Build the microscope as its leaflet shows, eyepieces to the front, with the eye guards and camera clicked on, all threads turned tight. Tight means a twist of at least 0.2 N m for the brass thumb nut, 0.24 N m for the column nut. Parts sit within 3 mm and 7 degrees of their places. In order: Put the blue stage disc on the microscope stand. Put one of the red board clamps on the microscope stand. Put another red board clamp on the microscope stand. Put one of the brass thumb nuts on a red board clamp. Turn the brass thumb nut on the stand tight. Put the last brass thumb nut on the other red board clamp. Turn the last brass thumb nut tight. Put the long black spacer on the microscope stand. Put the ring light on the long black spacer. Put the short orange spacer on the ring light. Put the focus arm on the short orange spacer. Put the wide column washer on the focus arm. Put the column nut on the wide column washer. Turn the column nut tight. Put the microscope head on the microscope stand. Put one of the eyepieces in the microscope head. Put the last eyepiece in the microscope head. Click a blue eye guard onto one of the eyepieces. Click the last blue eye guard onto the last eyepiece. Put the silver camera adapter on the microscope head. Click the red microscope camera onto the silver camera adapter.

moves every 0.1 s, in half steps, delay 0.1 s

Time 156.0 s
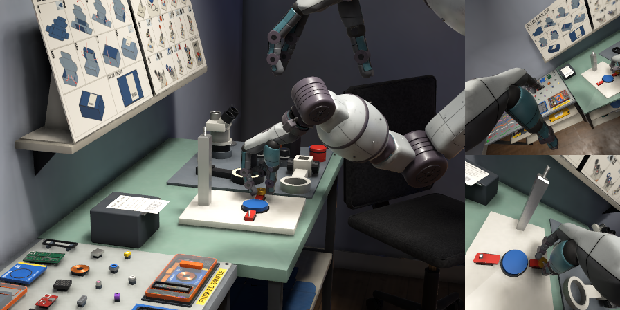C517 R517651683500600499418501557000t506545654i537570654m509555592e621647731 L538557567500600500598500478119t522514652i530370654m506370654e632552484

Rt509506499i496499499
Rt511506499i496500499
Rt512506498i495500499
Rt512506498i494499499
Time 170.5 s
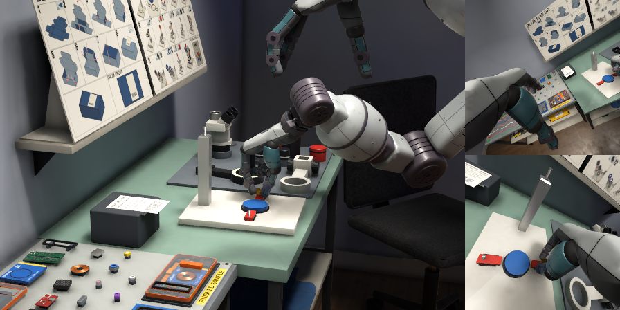C517 R516651682500600499417501556001t524544653i525577654m509555593e621647731 L537557567501600500598499479119t522514652i530370654m506370654e632552484

Rt496493500i501507500
Rt491498500i507502500
Rt486503500i513497500
Rt484508500i514493500
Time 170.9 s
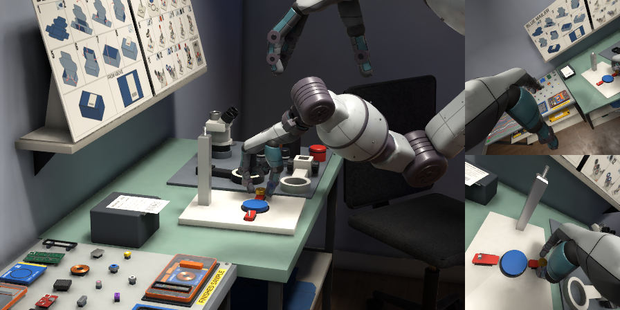C517 R517651683500600499418500557012t517537653i529584655m509555593e621647731 L538557567500600500598500478119t522514652i530370654m506370654e631552484

Rt489509500i509492500
R500500500t497509499i502492499
Rt505510499i497491498
Rt508511499i495491498
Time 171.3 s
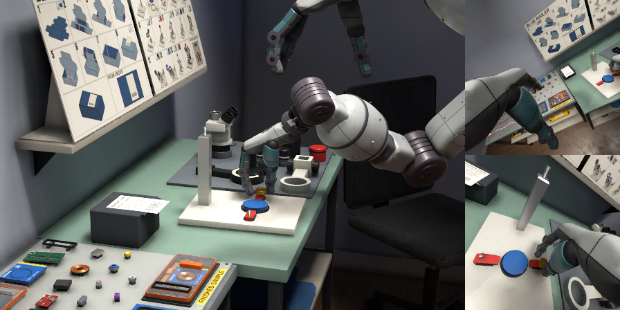C517 R517651683500600499418501557000t504544654i539575654m509555592e621647731 L538557567500600500598500478119t522514652i530370654m506370654e632552484

Rt509508500i496495499
Ri497498500
Rt510506499i497499499
Rt511506499i496499499
Rt512506498i494499499
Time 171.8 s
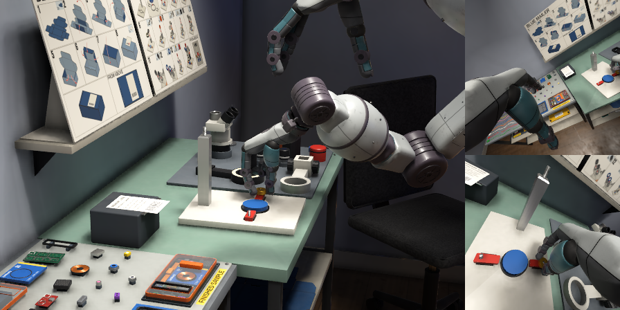C517 R517651683500600499418501557000t506544654i535572654m509555593e621647731 L538557567500600500598500478119t522514652i530370654m506370654e632552484

Rt512506498i494499499
Rt512507498i494498499
Rt511508497i495497498
Ri495497499
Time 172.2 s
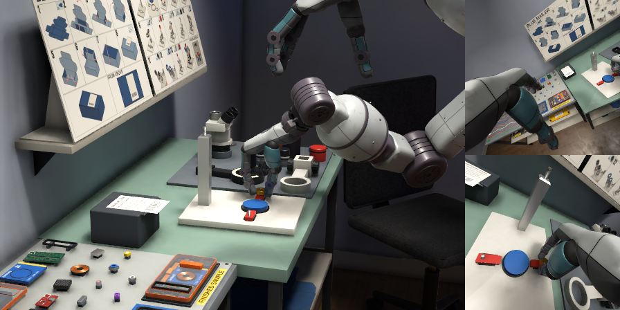C517 R517651682500600499418501557003t518542654i528576654m509555593e621647731 L537557567500600500598500479119t522514652i530370654m506370654e632552484

Rt501497500i496505501
Rt499493500i498508500
Rt498493500i500508500
Rt494497500i505504500
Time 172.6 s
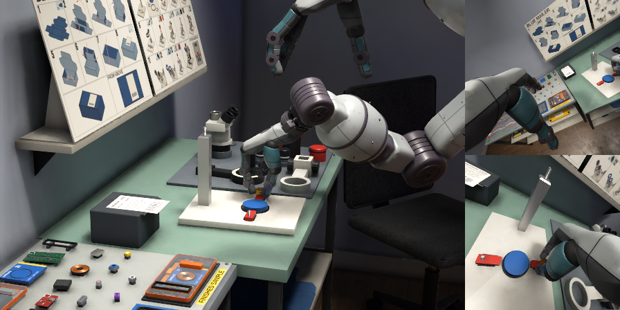C517 R517651683500600499418500557008t523540653i523581655m509555593e621647731 L537557567500600500598500478119t522514652i530370654m506370654e631552484

Rt488501500i511499500
Rt484506500i514493500
Rt486509500i512492500
Rt494509500i505492500
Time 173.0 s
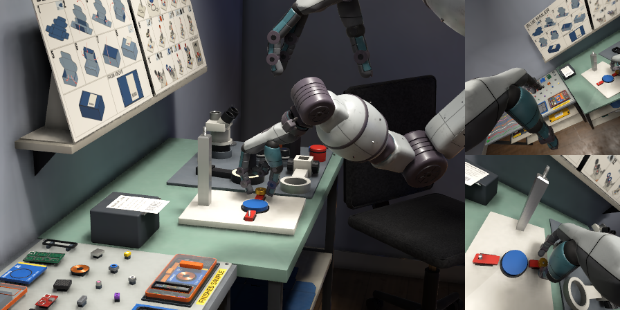C517 R517651683500600499418500557010t510539653i535582655m509555593e621647731 L537557567500600500598500478119t522514652i530370654m506370654e632552484

Rt503510499i499492499
Rt508511499i495491498
Rt509508500
Ri497497499
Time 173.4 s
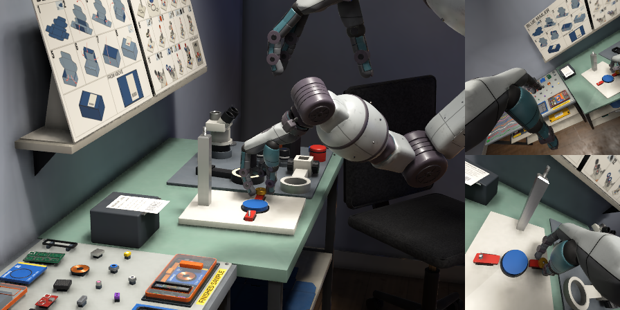C517 R517651683500600499418501557000t505545654i538571654m509555592e621647731 L538557567500600500598500478119t522514652i530370654m506370654e632552484

Rt509506499i497499499
Rt510506498i496499499
Rt512506498i495499499
Rt511506498i494499499
